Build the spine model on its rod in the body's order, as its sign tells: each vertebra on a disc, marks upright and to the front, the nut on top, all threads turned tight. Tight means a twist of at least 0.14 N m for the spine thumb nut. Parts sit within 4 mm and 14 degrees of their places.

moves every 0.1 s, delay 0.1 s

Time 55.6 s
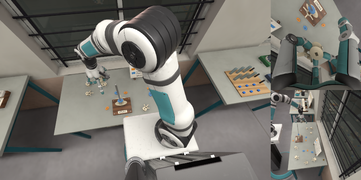C561 R446649350499600501401499488040t500470633i591471645m516521633r484521633l410471645e513533294

R543458484499480499500
R541460485500481500500
R537465486500483500500
R526481490500488499500
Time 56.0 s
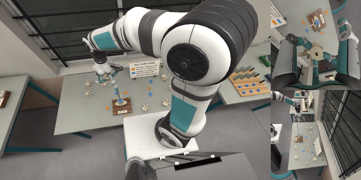C561 R463632344499600500408499460040t500470633i590470645m516521633r484521633l411471645e531525281

R514497495500493499500
R505503499
R502501500499500499500
hold
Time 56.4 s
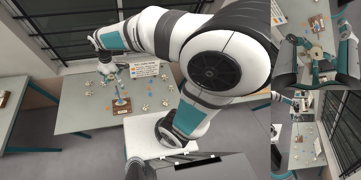C561 R466632343500600500411500454040t500470633i590470645m516521633r484521633l411471645e533525279

hold
hold
hold
R506507496500499500500t500504497m497495498r504496497
R510514493501498501500
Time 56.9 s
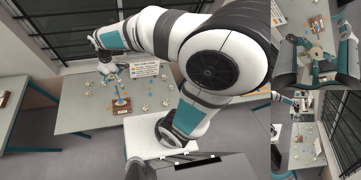C561 R467633342500600500411500454040t500470633i590470645m516521633r484521633l411471645e533525279

R509515493r504497498
R507513495m497496498
R504511498t500504497r503498498l499500500
R501509499t500504498
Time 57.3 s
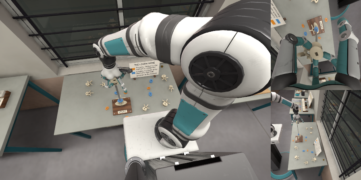C561 R470640340500600501412500453040t500470633i590470645m517521633r484521633l411471645e533525279

Ri501500499l498500499
hold
R502499500
Ri502500499l498499499
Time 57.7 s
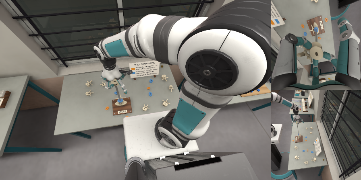C561 R470641340500600501412500453040t500470633i591470644m517521633r484521633l409471644e532525279

hold
hold
R501506499
R501514499
R501517499
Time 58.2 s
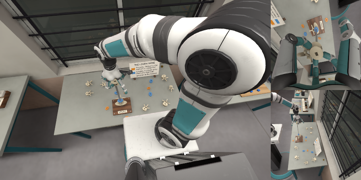C561 R470643340500600500412500453040t500470633i592470644m517521633r484521633l408470644e531525281

R501516500
R502515499499500502500
R502515499497500505500
R502513500495500509500
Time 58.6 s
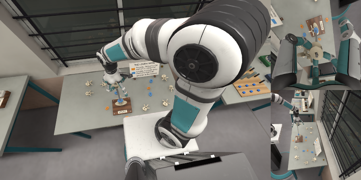C561 R470651340497600499412497453040t500470633i592470644m517521633r484521633l408470644e529526284

R503512500494500512500
R503511500493500514500
R503512499492500516500
R503513499492500516500
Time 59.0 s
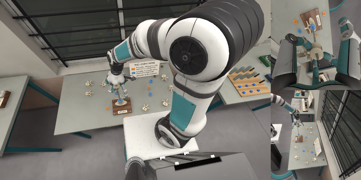C561 R469656340479597489414477454041t500470632i592470644m517522634r484522633l408470644e529527288

R503514500491500516500
R503515500491500517500
R504516500492500516500t500502499i501499499m497494496r503494497
R504525500495500512500
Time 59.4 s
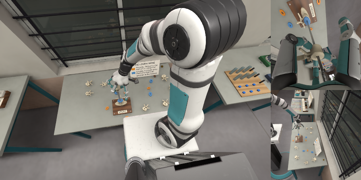C561 R469662340457588477423452459042t500472630i592470644m518523635r483523634l408470644e528530298

R503537500497500507500
R502544500t500500502m495491495r505494496
R503547500
R503548499
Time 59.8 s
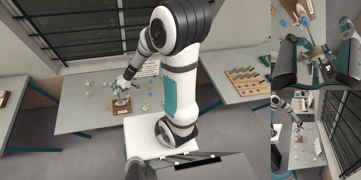C561 R469678340450583474427444461043t500471632i593470643m518524635r482523634l408470644e521539314

R503547500m494492495
R503543500
R503537500r506495497
R503528500
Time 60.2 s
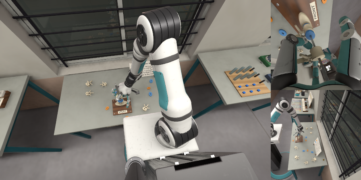C561 R470698340450583474427444461042t500472632i593470643m518523635r482523634l408470644e515551327

R503519500
R503509500r506495496
R503503500
Rt500499501m493493494
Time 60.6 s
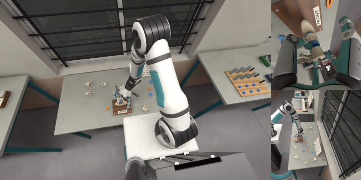C561 R469705340450583474427444461042t500473631i593470643m518523635r482523634l408470644e514555330

hold
Rt500499501m495494496r505496497
R503500500m498498499r502498499
R504500500t500499500m500499500r500500501
R504500500m501500500r499500500
R503500500t500499500r500500499
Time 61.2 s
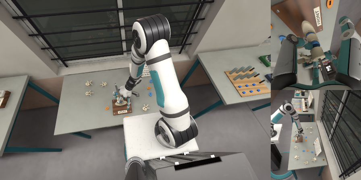C561 R470705340450583474427444461045t500472631i593470643m519526636r481525635l408470644e514555331

R503499500t500498500m500499499
R503498501t500497501m501501498r500501498
R509492503t500495504i506498496m503503501r498503501l493498496
R517487508t500496503i511497493m501502501r499502501l488496492
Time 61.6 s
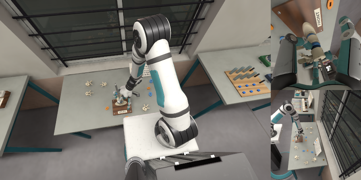C561 R471705340450583474427444461051t500470632i593470643m521528636r479528635l407470643e515555330

R531490516i512496493m499500500l485495490
R543495522500502500500i513496491m497499499r502499500l487496491
R548497528501510496500t500499501i509497493m498499499l492497494
R548497531503519492500i506498495m499499499l495498496
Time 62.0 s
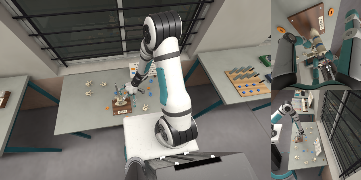C561 R486702348450583476425444464055t500467635i608465633m521530636r479529636l391465633e527552332

R545497531504527488500t500499501
R541497530503532485500
R535496528501532485500m500499500l499500499
R530496526500531486500l499500499
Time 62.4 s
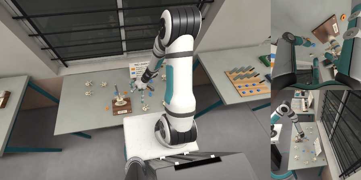C561 R505701363461592498408461497054t500465636i613463629m521529636r479528636l388463630e534547329

R525497523499527488500
R521499519498523490500
R519500515498520492500
R518500515498519493500
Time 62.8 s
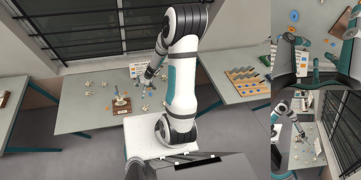C561 R516701373478597508409477534054t500465636i613463629m521528636r480528636l387463629e535546328

R518500514498520493500
R518501514498520493500
R518502514498520494500
R520503514498522495500
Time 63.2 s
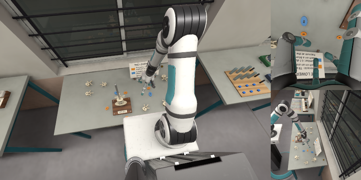C561 R524701380490599509421487560054t500465636i613463629m521528636r480528636l387463629e535548329

R526506517498529497500
R531509521498535499500
R532512521498538500500
R531513519498538500500
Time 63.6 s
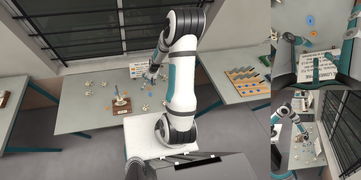C561 R535705388498600508455492589054t500465636i613463629m521528636r480528636l387463629e540554335

R529514518498538500500
R527514517498538500500
R526516516498538500500
R526517515497537501500
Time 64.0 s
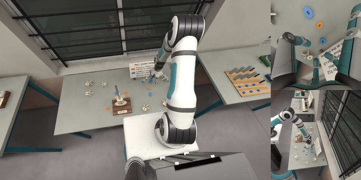C561 R548711396501600504512495599054t500465636i613463629m521528636r480528636l387463629e546562342

R524521514497535501500
R521524512498531501500
R513526507499519501500
R505523502500508500500
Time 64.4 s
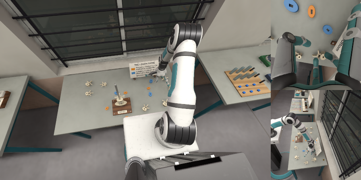C561 R557722402500600499557500582054t500465636i613463629m521528636r480528636l387463629e551574348

R501513500
hold
R500499499
hold
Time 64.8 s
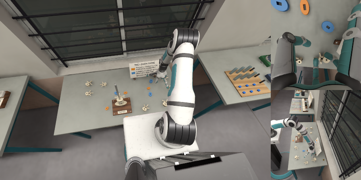C561 R558727402501600500560500580054t500465636i613463629m521528636r480528636l387463629e552577349

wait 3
R500499499
hold
hold
R505502498499500497500
R511505495498500494500
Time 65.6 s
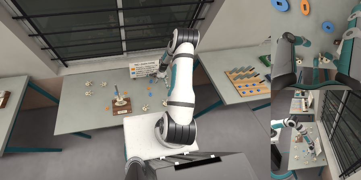C561 R559727402502600499560499580054t500465636i613463629m521528636r480528636l387463629e551577350

R516507493497500491500
R520508492497500489500
R518510494497500490500
R514512495498500492500
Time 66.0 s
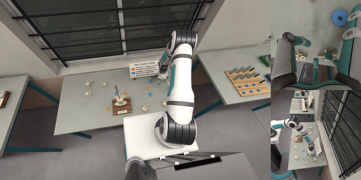C561 R567731399516599494560495580054t500465636i613463629m521528636r480528636l387463629e551581351

R508512497
R503511497499500498500
R505506493
R508501489500500500500i501500499
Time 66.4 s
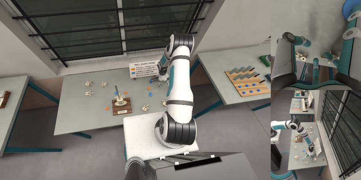C561 R569736397521598493559493580054t500465636i614463628m521528636r480528636l387463629e551585353

R511500486i501499499
R510500488
R505499493
R502499497
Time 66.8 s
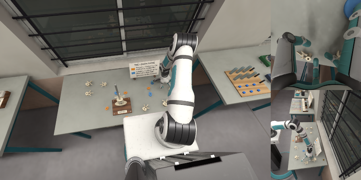C561 R573736393520598493559493580054t500465636i615463627m521528636r480528636l387463629e554583352

hold
hold
R495489501501498501500
R488480503501494502500i499501501
R474481508501486505500i498501502
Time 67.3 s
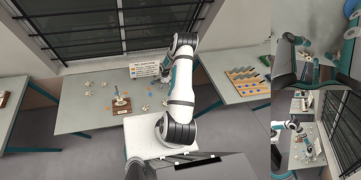C561 R571733393519598494557493582054t500465636i615462627m521528636r480528636l387463629e553579350

R461489512501479509500
R456496515501475511500
R457502515501476511500
R465504512500480509500
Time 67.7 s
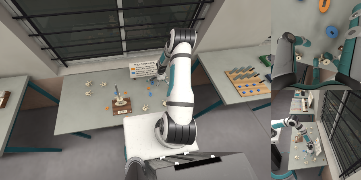C561 R555729399508600500529498596054t500465636i613463629m521528636r480528636l387463629e546578350

R474503509499485506500
R486501505500492504500
hold
hold
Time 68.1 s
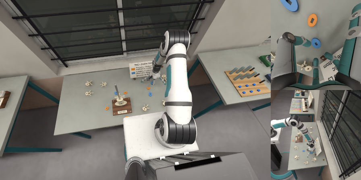C561 R545731403500600500511500599054t500465636i613463629m521528636r480528636l387463629e544580351

hold
hold
hold
R500506498t500503497m498498497r502497497
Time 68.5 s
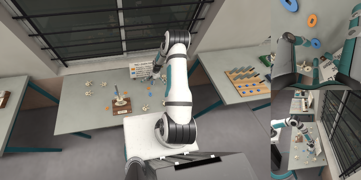C561 R545731403499600500512500599054t500465636i613463629m521528636r480528636l387463629e544580351

R500512498t500504499i498500501m498497499r502497499l501500501
R500513498t500501499i499500500m499499499r500499499l500499500
R500512499t500501500m499499500r500499500l501500500
R500512498500501499500t500503499i499501502m497496498r502497498l502501502
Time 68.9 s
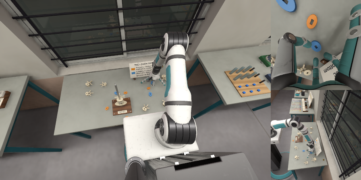C561 R545736402499600500512500599049t500468634i612463629m519526634r481526635l388463629e544584353

R500511499t500500498i501500500m500500498r501500498l499500500
R500510499500500500500t500502499i499501501m499499499r501499499l500500501
R501509499t500499499i500500499m501502500r499501499l499500499
R501508499t500499500i501499499
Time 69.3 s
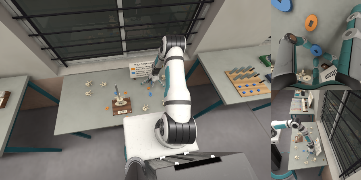C561 R545741402500600500512500599045t500470633i610465632m518525633r482525633l388464630e544588354

R500507499
R500504500
Ri502500498
hold
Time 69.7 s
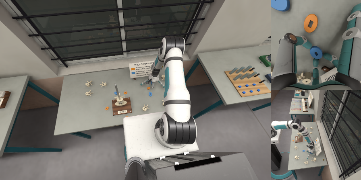C561 R545743402500600500512500599047t500469632i612463629m518525632r481525632l387463629e544590355

Rr500501501
Rt500501501m500499501r501500501
Rt500504501m497496501r503497501
Rt500508501m495494501r505494501
Rt500509500m494492500r506492500
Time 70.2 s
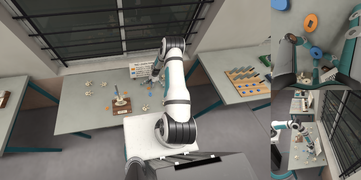C561 R545743403500600500512500599042t500471632i613464629m517523632r483524632l387463629e544590355

Rt500501500m499498500r502498500
Rt500502498i497501502m499499498r501499498l503501502
Rt500503497i494502505m498498497r502498497l506502505
Ri494502505l506502505
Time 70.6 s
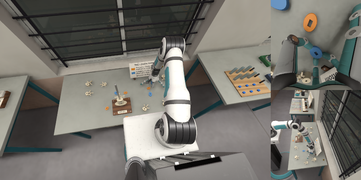C561 R545743403500600500512500599038t500473633i611464630m516521633r484522633l389464630e544590355

Ri494502505m498498499l506502505
Ri494502505l506502505
hold
R501499498i494502505l506502505
R501488498
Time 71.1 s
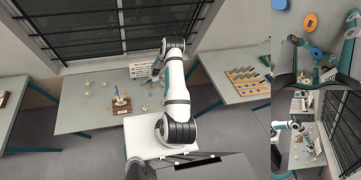C561 R545743402500600500512500599038t500473632i607466634m516522632r484522632l393465634e544590355

R500475498
R497461497500497500500i493502504l506502504
R493451494500493500500
R486447489500487500500i494502504r502498499l505501503
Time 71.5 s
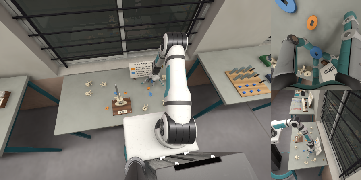C561 R544730401500600500509500600038t500473632i599468640m516522633r484522632l400468639e543576350

R479448483500481500500i495501503l504501502
R473450479500477500500
R471452478500475500500m498498498l503501502
R470453478500474500500
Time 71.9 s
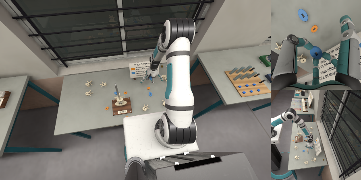C561 R534708394500600501479499598038t500473632i594469643m516522633r484522633l405469642e537557337

R470454477500474501500
R469454477500475501500
R469454477500475501500
R469454477500476501500
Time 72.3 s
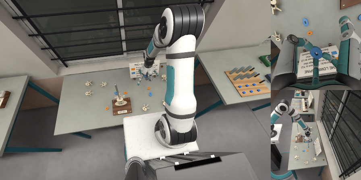C561 R520688384499600502443498582038t500473632i594469643m516522632r484522633l406469643e532541321

R468455477499477500500
R468455477499477500500
R468456477500477501500
R467457475500477501500
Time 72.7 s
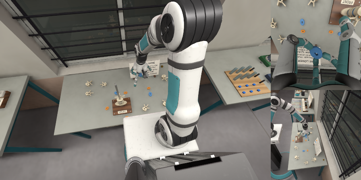C561 R506668374499600502418498557038t500473632i594469643m516522632r484522633l406469643e530532303

R466459473499476500500
R465461470499476500500
R465464468499475500500
R465466466499474500500
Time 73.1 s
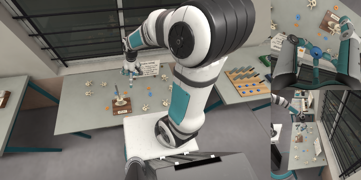C561 R490650362498600501403498523038t500473632i594469643m516522632r484522633l406469643e531527288

R464468466499475499500
R465471467499476499500
R469476469499478500500
R476486476500483500500
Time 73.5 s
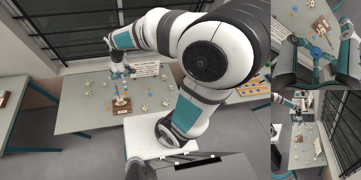C561 R475637347500600500401500485038t500473632i594469643m516522632r484522633l406469643e534525279

R484496484500489500500
R492500493499494500500
R499500498
hold
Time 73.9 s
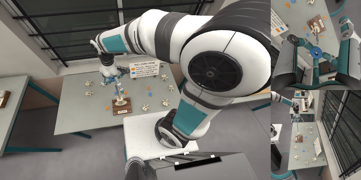C561 R468635342501600500404501471038t500473632i594469643m516522632r484522633l406469643e533525279

hold
hold
hold
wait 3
R505507497500501501500
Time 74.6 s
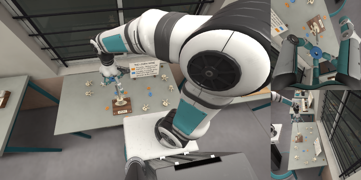C561 R469635342501600500404500471038t500473632i594469643m516522632r484522633l406469643e533525279

R508515494500502501500
R507516495
R504513497501501500500
R502510498
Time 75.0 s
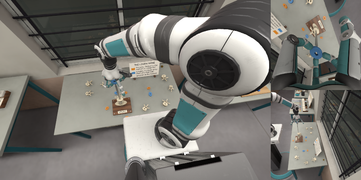C561 R471642340500600500404500473038t500473632i594469643m516522632r484522633l406469643e533525279

R502508499
R502504500
R501501500
hold
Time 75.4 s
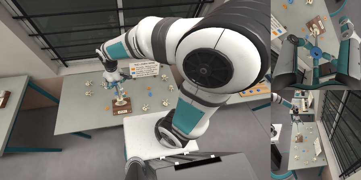C561 R471644340500600500404500473038t500473632i594469643m516522632r484522633l406469643e532525280

hold
R501506499
R501514499500500501500m498499500r503497498l500500499
R502517500499500503500
R502516500498500507500
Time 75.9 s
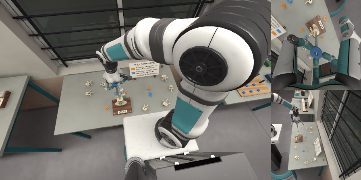C561 R471649340499600500404499473039t500473632i594469643m516522633r484522632l407470643e530526282

R502513499497500511500
R502512499496500515500
R502512500495500517500
R503512500495500518500
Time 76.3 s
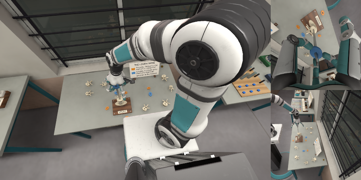C561 R470655340481598495406480474038t500474632i594469643m516522633r484523633l406470642e531526284

R503513499495500518500t500501500m497498498l501500501
R502514499495500518500
R502516500495500517500
R503520500496500516500m498497498r503495497
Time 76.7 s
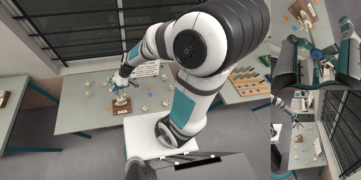C561 R470661339456589488414454477039t500474632i594469643m516523633r483524633l407470643e530528292

R503531500498500510500t500502499m499497498r502496498
R503542500499500504500
R503548499
R503549499
